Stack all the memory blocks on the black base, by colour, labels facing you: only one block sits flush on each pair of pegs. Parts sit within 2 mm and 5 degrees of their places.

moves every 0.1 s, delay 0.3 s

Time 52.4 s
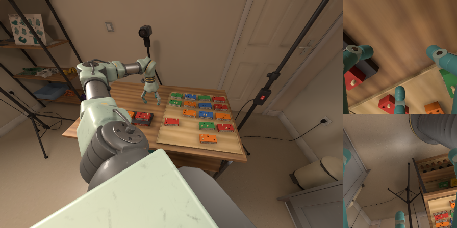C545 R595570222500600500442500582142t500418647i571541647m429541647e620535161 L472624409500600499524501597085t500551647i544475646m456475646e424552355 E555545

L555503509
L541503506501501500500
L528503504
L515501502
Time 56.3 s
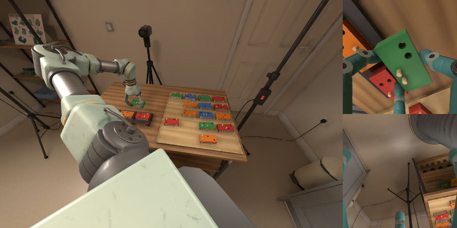C545 R595570222500600500442500582142t500418647i571541647m429541647e620535161 L439622397500600500520500598059t500539647i532482646m469481646e408535340 E555545

L443503483500498500500
L457504487
L469504490
L483502494
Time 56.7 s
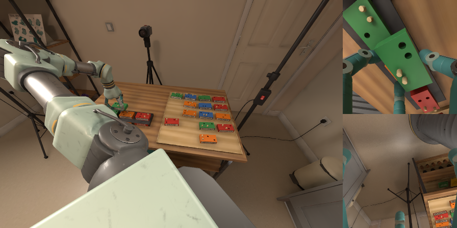C545 R595570222500600500442500582142t500418647i571541647m429541647e621535161 L412622389501600500517499598059t500539647i532482646m469481646e400530328 E555545

L492500497
hold
hold
hold
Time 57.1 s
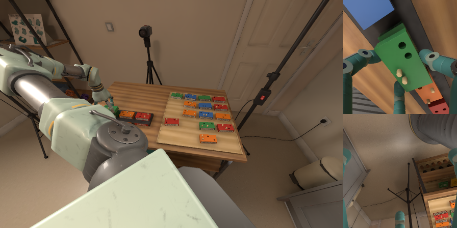C545 R596570222500600500442500582142t500418647i571541647m429541647e621535161 L400624385501600500516500599059t500539647i532482646m469481646e397530324 E555545

L500500499500499501500
L501502499499498501500
L501504500498498501500
L500504500e501507504
L499505499
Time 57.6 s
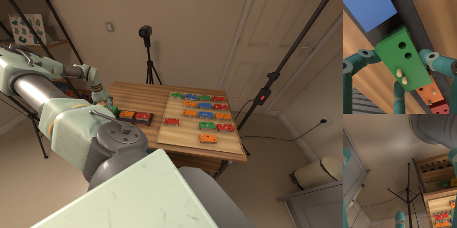C545 R595570222500600500442500582142t500418647i571541647m429541647e621535161 L399624386500600500516500599059t500539647i532482646m469481646e397530324 E555545

L499505498
L499505498
hold
hold
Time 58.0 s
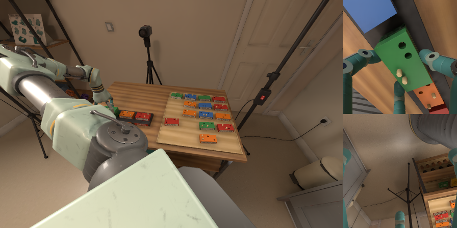C545 R595570222500600500442500582142t500418647i571541647m429541647e621535161 L399626386499600498514502599059t500539647i532482646m469481646e398532325 E555545

hold
L500500499t500497500i499502500m500502500
Lt500499500i499500500m500500501
Lt500501500i501499500m499499500
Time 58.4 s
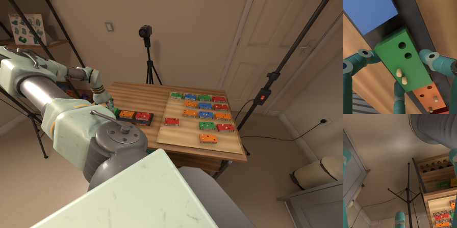C545 R595570222500600500442500582142t500418647i571541647m429541647e621535161 L399628386499600498514502599059t500539647i532481647m469481646e398533326 E555545

L500497499t500503500i503499500m497499500
L502487498t500504500i504498500m496498500
L506475496t500508500i509496500m492496500
L520469492t500508500i510495500m490495500
L537471487t500506500i508496500
L554480481500499500500
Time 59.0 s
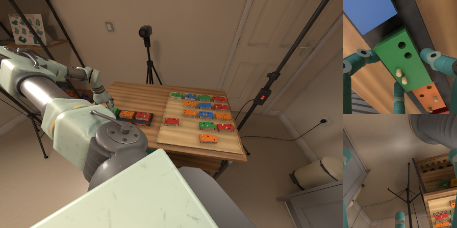C545 R595570222500600500442500582142t500418647i571541647m429541647e621535161 L400627386499600498514502599065t500543647i534480647m466479647e398532326 E555545

L565489478e503488498
L571498476500499499500e504495504
L572502476501499499500m499500500
L572504475
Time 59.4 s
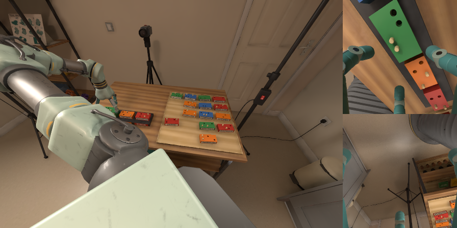C545 R596570222500600500442500582142t500418647i571541647m429541647e621535161 L411617382499600499514501599084t500550647i543475647m457474647e399524323 E555545

L572505476500499499500
L572505476500498499500
L572506476e517523533
L572506475
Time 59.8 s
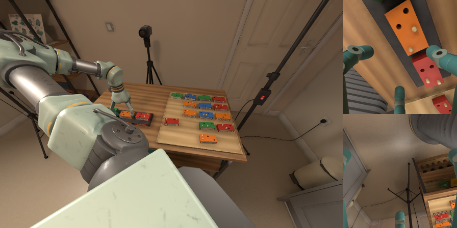C545 R595570222500600500442500582142t500418647i571541647m429541647e621535161 L436618374499600500512501599085t500551647i543475647m456474647e401523325 E555545

L572506475500499499500
L572505475
L572505476500498500500
L572505476
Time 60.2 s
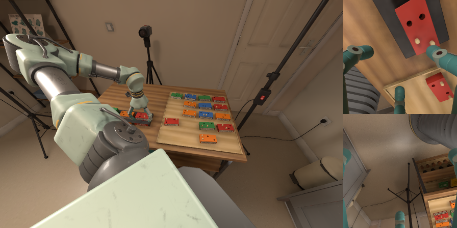C545 R595570222500600500442500582142t500418647i571541647m429541647e621535161 L462620366500600500511500599085t500551647i544475647m456474647e407529336 E555545

L572506476
L572505476500499499500
L572505476e574562529
L572504475501498499500e581553522
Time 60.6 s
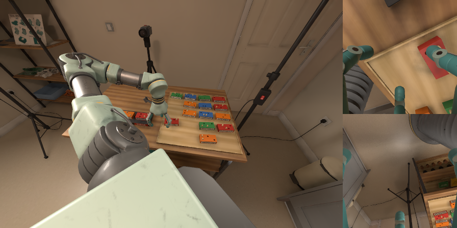C545 R595570222500600500442500582142t500418647i571541647m429541647e621535161 L488623357499600500509501600085t500551647i544475647m456474647e420546352 E555545

L572504475e585541516
L572504475
L571504476500499500500
L563503478
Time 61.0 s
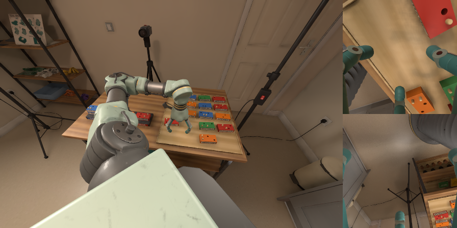C545 R595570222500600500442500582142t500418647i571541647m429541647e620535161 L513625349500600500508500600085t500551647i544475647m456474647e445569363 E555545

L553503481
L539502486e545501496
L528502490501500499500e531498497
L515501494
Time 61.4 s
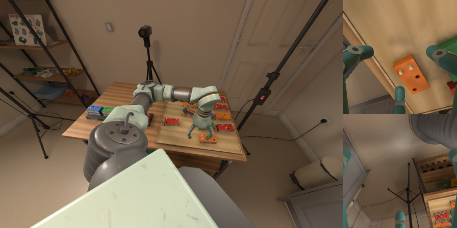C545 R595570222500600500442500582142t500418647i571541647m429541647e620535161 L539627341500600500506500600085t500551647i544475647m456474647e474579365 E555545

hold
hold
hold
hold
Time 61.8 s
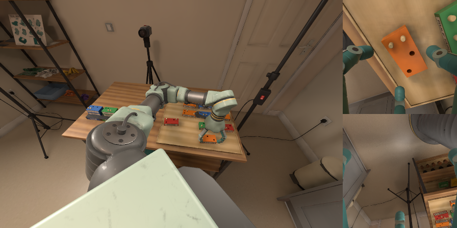C545 R595570222500600500442500582142t500418647i571541647m429541647e620535161 L550628337500600500506500600085t500551647i544475647m456474647e486579364 E555545

hold
L498499500
L498499501
hold
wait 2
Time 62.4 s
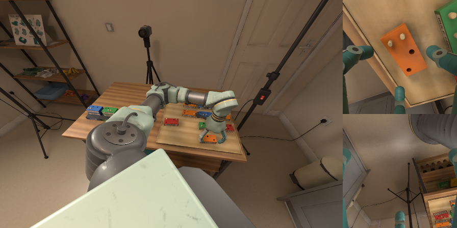C545 R595570222500600500442500582142t500418647i571541647m429541647e620535161 L551628337500600500506500600085t500551647i544475647m456474647e486580364 E555545

L499509499500499500500t500496500i497502500m503502500
L499519499t500497500i496503500m504503500
L499524499t500497500i498502500m503502500
L499520499499500500500t500497500i496502500m504502500
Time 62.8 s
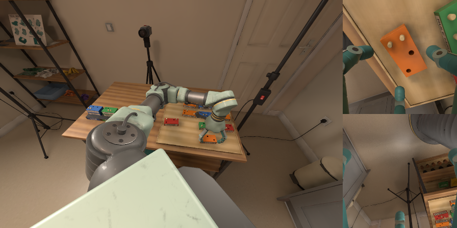C545 R595570222500600500442500582142t500418647i571541647m429541647e620535161 L550628337500600500506500600085t500551647i543475647m456474647e486580364 E555545

L499512499t500499500i500499500m501500500
L499505499500500500500i500499500m499500500
hold
Li501500500
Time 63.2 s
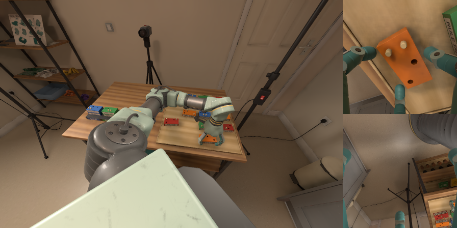C545 R595570222500600500442500582142t500418647i571541647m429541647e620535161 L550636337500600500505500600076t500546647i540477647m460477647e485584363 E555545

hold
Lt500496500i496502500m504502500
Lt500488500i490506500m511506500
L499499500t500488500i490506500
Lt500497499i496503499m504502499
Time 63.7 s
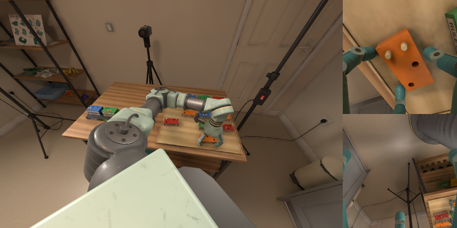C545 R595570222500600500442500582142t500418647i571541647m429541647e620535161 L550637337500600500505500600077t500547647i540477647m459477647e485585363 E555545

L499498500t500497499i496503499m503503499
L495493501i498503499m502503499
L488487504t500492498i496504499m504504499
L475483508m503504499
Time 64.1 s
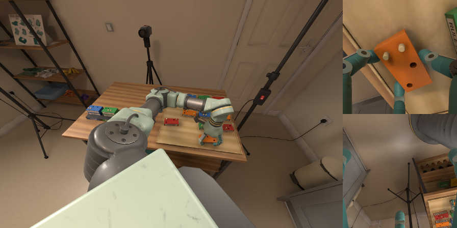C545 R595570222500600500442500582142t500418647i571541647m429541647e620535161 L550637337500600500505500600061t500539647i533480647m467480647e485585363 E555545

L462482513500501500500t500493499i497504499
L447483518t500494499m502505499
L437484522500502500500
L430486524
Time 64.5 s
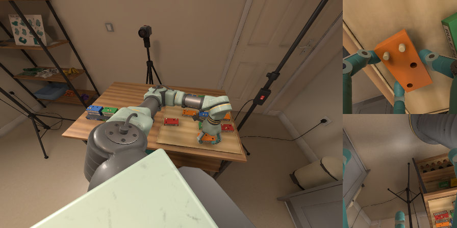C545 R595570222500600500442500582142t500418647i571541647m429541647e620535161 L547634339500600500505500600059t500539646i531481646m469481646e481582364 E555545

L428487524500502500500i498505500
L428488524
L428488524
L428489525500501501500
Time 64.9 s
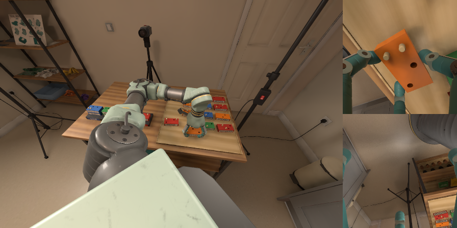C545 R595570222500600500442500582142t500418647i571541647m429541647e620535161 L526629346500600500507500600059t500539647i531481646m468481646e459575365 E555545

L428490525500502501500
L428490525i499505499m501505500
L428491524500502500500e452445460
L428491524e460453459
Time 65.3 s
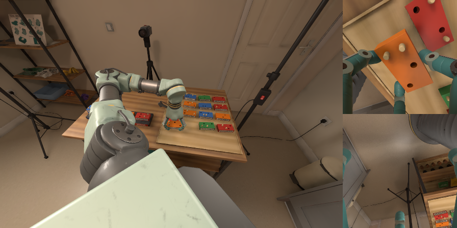C545 R595570222500600500442500582142t500418647i571541647m429541647e620535161 L501625355500600500509500600059t500539647i531481647m468481646e431559359 E555545

L428492524500501500500
L428493525500501500500
L428495525
L428498525500502500500
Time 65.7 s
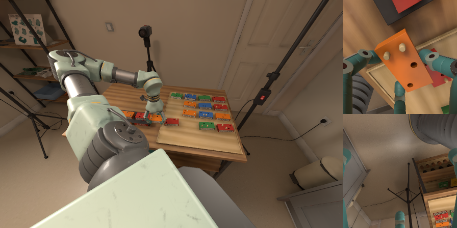C545 R595570222500600500442500582142t500418647i571541647m429541647e620535161 L476622364500600500511500599059t500539647i531481647m468482646e412538345 E555545

L429500524
L436502521501502501500e489497484
L446504517
L461505512
